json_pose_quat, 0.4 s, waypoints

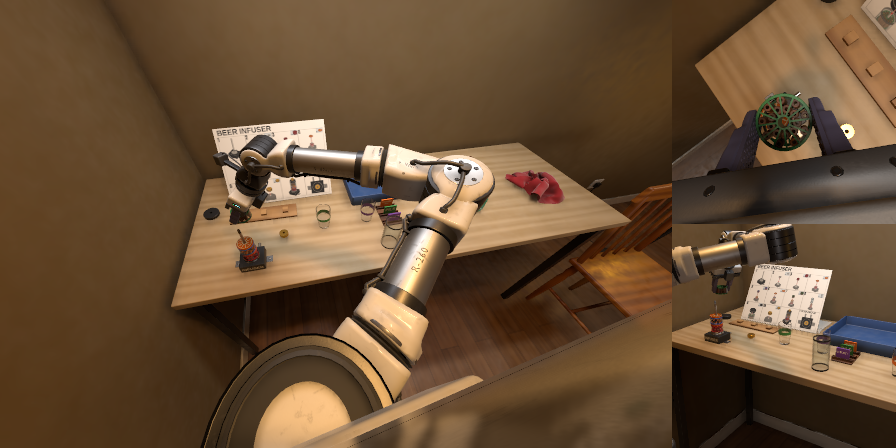R 733 99 219, 27 45 -85, 86 -51 1, 49. Camera 244 -24 661, 63 -20 -75, -30 -95 0
{"arm": {"position": [0.733, 0.099, 0.219], "rotation": [0.132, -0.835, -0.480, -0.236], "gripper": 0.049}}

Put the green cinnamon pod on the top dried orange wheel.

{"arm": {"position": [0.697, 0.086, 0.203], "rotation": [0.133, -0.839, -0.474, -0.234], "gripper": 0.046}}
